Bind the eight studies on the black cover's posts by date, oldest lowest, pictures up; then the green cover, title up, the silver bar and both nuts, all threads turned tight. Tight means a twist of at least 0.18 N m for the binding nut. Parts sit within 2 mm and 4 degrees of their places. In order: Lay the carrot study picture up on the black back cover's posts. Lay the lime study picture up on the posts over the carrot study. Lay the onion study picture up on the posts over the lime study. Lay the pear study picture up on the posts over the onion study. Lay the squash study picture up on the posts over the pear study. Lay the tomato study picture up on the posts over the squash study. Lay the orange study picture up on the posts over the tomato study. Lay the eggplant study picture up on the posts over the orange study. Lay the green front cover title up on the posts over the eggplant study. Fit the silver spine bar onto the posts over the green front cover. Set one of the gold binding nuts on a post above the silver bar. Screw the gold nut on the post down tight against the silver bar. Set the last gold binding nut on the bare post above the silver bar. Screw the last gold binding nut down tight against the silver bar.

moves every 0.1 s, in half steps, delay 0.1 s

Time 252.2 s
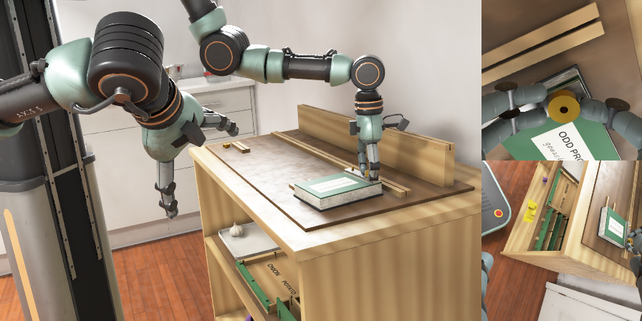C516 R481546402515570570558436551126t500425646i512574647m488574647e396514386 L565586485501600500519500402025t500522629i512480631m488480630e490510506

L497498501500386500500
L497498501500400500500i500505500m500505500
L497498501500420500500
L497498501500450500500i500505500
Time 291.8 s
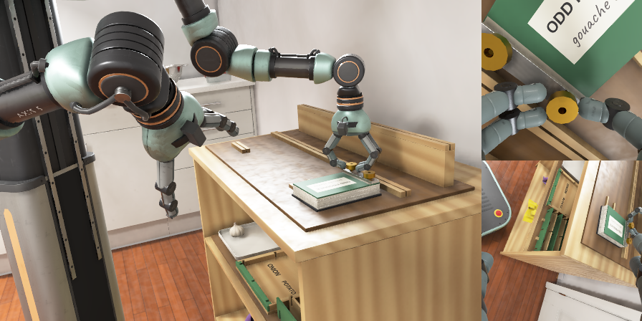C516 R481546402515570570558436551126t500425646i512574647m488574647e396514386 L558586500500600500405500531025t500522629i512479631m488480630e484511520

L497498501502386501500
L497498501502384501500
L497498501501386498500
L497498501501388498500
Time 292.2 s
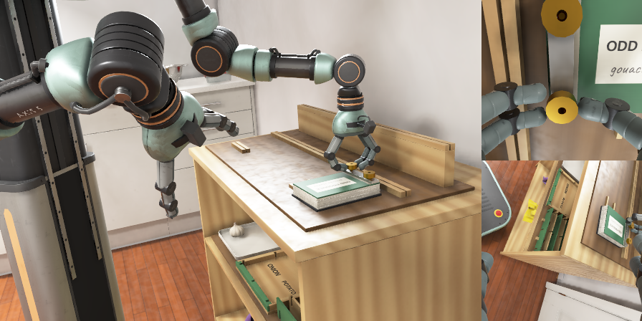C516 R481546402515570570558436551126t500425646i512574647m488574647e396514386 L559586500500600500419500442025t500522629i512479631m488480630e484511520

L497498501500388500500
L497498501500386500500
L497498501500384500500
L497498501500386500500
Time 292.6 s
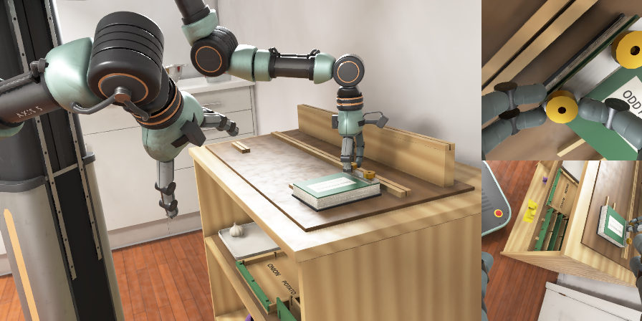C516 R481546402515570570558436551126t500425646i512574647m488574647e396514386 L558586500500600500488500401025t500522629i512479631m488480630e483511520

L498498499500386500500
L498498499500386500500
L498498499500390500500i500504500m500504500
L497498501500408500500i500505500m500505500
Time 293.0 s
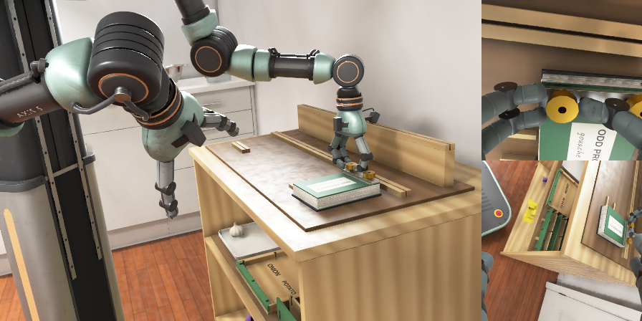C516 R481546402515570570558436551126t500425646i512574647m488574647e396514386 L558586500500600500557500418025t500522629i512479631m488480630e483511520

L497498501500434500500i500505500
L498498499500464500500i500505500m500505500
L498498499500488500500i500505500m500505500
Li500501500m500505500
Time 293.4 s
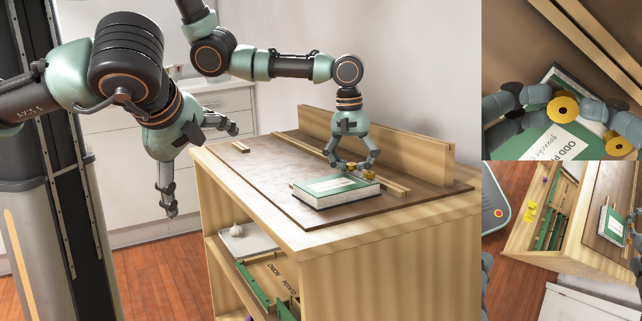C516 R481546402515570570558436551126t500425646i512574647m488574647e396514386 L558586500500600499585500447020t500522629i512485631m488485631e483511520

Lt500497500i500502499m500501500
L498498499501502498500t500492497i500505497m500504497
L498498499501516498500t500490495i500508496m500506496
L498496499502536501500
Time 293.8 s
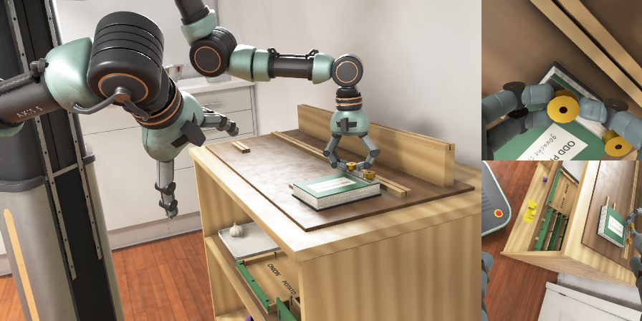C516 R481546402515570570558436551126t500425646i512574647m488574647e396514386 L558586500500600500582499443016t500520629i512486631m488487630e483511521

L498496499502568501500t500490496i500509496m500507497
L498496499500598500500
L498496499498610499500
L498496499498612499500i500509496m500508496
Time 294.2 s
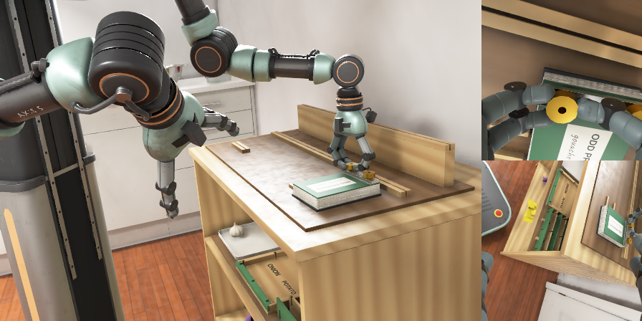C516 R481546402515570570558436551126t500425646i512574647m488574647e396514386 L558586500500600500524500403015t500519629i512486631m488487630e483511520

L498496499501614498500
L498496499501616498500
L498496499500616500500i500508496m500507496
L498496499500612500500t500490495i500509495m500508496
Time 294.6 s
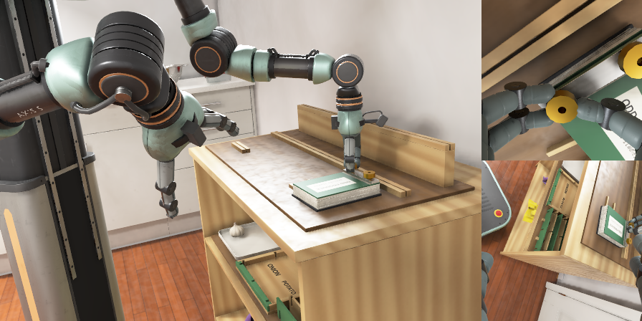C516 R481546402515570570558436551126t500425646i512574647m488574647e396514386 L558586500500600500452500412015t500519629i512486631m488487630e483511520

L498496499500612500500t500489494i500510495m500509495
L498496499500614500500t500492496i500508496m500507496
L499496497500614500500t500491495i500509496m500508496
L499496497500614500500
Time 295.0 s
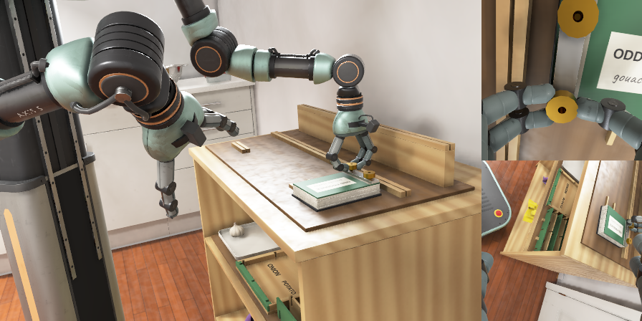C516 R481546402515570570558436551126t500425646i512574647m488574647e396514386 L558586500500600500403500476015t500519629i512486631m488487630e483511520

L499496497500612500500t500490494i500510495m500509495
L498496499500616500500t500492496i500508496m500508496
L498496499500614500500t500490495i500509496
L496496498500614500500t500489494i500510495m500509495
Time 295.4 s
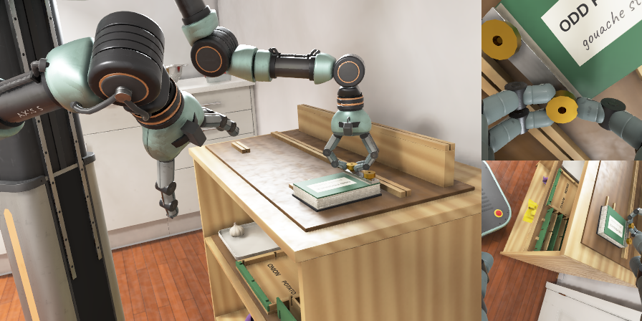C516 R481546402515570570558436551126t500425646i512574647m488574647e396514386 L559586500500600500417500555015t500519629i512487631m488487630e483511520

L496496498500614500500t500488493i500511494m500510494
L496496498500614500500t500489494i500510495m500509495
L496496498500612500500m500510495
L496496498500614500500t500490494i500509495m500509495
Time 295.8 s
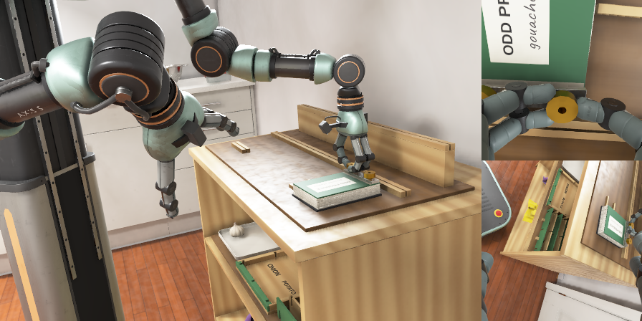C516 R481546402515570570558436551126t500425646i512574647m488574647e396514386 L559586500500600500495500600014t500519629i512487631m488488630e483511520

L496496498500614500500t500491495i500508496m500508496
L496496498500614500500
L496496500500614500500t500489494i500509495
L496496500500614500500t500488493i500510494m500509495
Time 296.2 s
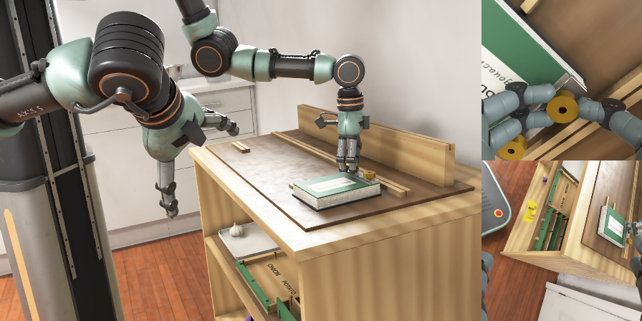C516 R481546402515570570558436551126t500425646i512574647m488574647e396514386 L558586500499600500562500578015t500519629i512487631m488488630e483511520

L496496500500614500500m500510495
L498496499501608498500t500491495i500508496m500508496
L498496499501590498500t500497499i500503499m500503499
L498496499500566500500t500501500i500499500m500499500
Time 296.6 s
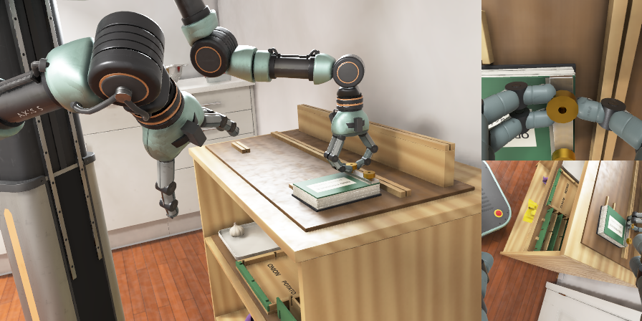C516 R481546402515570570558436551126t500425646i512574647m488574647e396514386 L558586500500600501600500508015t500520630i512487631m488488631e483511520

L498496499500520500500t500502500i500498500m500498500
L498498499500478500500t500503500i500497500m500496500
L498498499500434500500t500504500i500496500m500495500
L498498499500402500500i500494499m500493499
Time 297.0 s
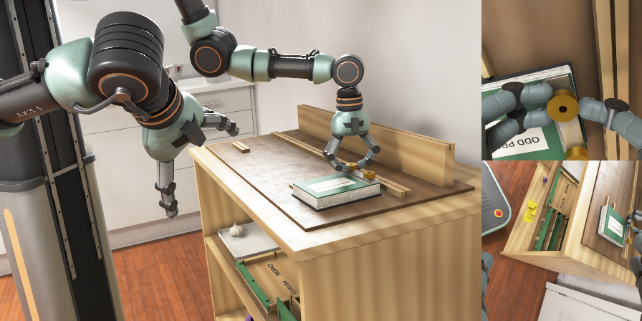C516 R481546402515570570558436551126t500425646i512574647m488574647e396514386 L558586500500600500595500532023t500523630i512483631m488483631e483511520

L498498499500388500500t500501500m500495500
L498498499500386500500t500498500i500497500
L500498500500386500500i500499500m500499500
L499498502500386500500
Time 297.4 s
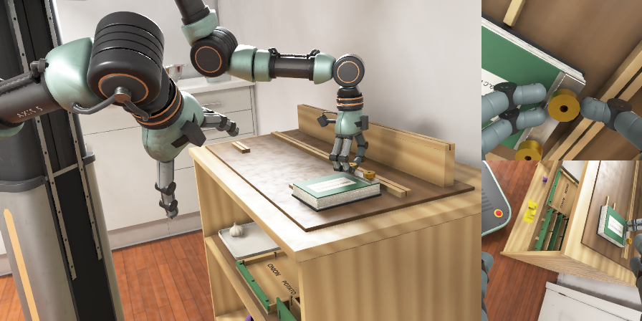C516 R481546402515570570558436551126t500425646i512574647m488574647e396514386 L558586500499600500549500587026t500523630i512479631m488479631e483511520

L497498501500386500500
L497498501500384500500
L498498499500386500500
L500498500500388500500
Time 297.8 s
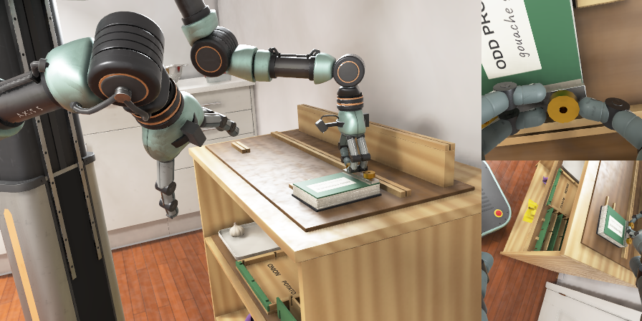C516 R481546402515570570558436551126t500425646i512574647m488574647e396514386 L558586500499600500460500592026t500522630i512479631m488479630e483511520

L500498500500384500500
L499498502502384501500
L497498501502386501500
L498498499500388500500
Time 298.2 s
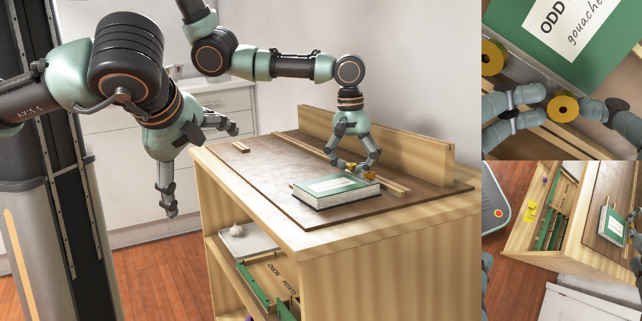C516 R481546402515570570558436551126t500425646i512574647m488574647e396514386 L559586500499600500409499541026t500522630i512479631m488479630e484510520

L498498499501386498500
L497498501501388498500
L497498501500384500500
L499498502500386500500
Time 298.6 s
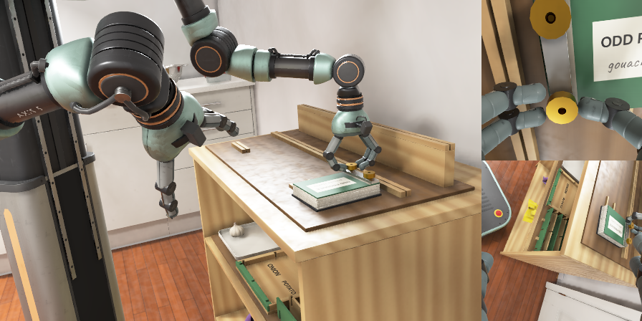C516 R481546402515570570558436551126t500425646i512574647m488574647e396514386 L558586500500600500408500460026t500522630i512479631m488479630e483511520

L499496502500386500500
L497498501500388500500
L497498501500388500500
L497498501500384500500
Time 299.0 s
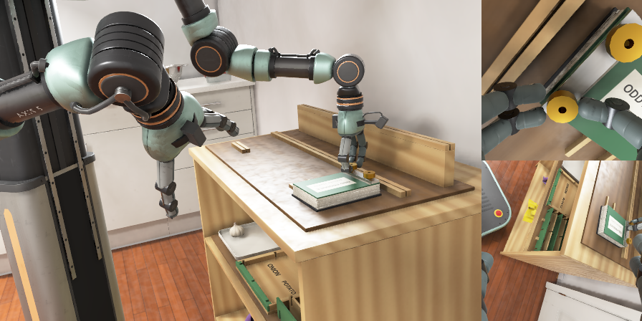C516 R481546402515570570558436551126t500425646i512574647m488574647e396514386 L558586500500600500468500405026t500522630i512479631m488479630e483511520

L497498501501386498500
L496498498501386498500
L496498498500388500500
L498498499500392500500t500496500i500504500m500504500
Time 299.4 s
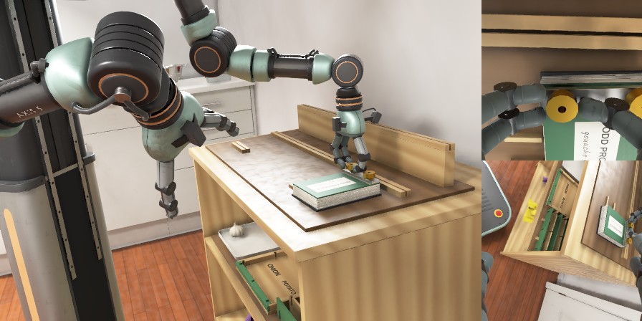C516 R481546402515570570558436551126t500425646i512574647m488574647e396514386 L558586500500600500556500417026t500522630i512479631m488479630e483511520

L498498499500408500500t500495500i500505500m500505500
L498498499500432500500i500505500
L497498501500464500500t500501500i500505500m500505500
Li500500499m500505500
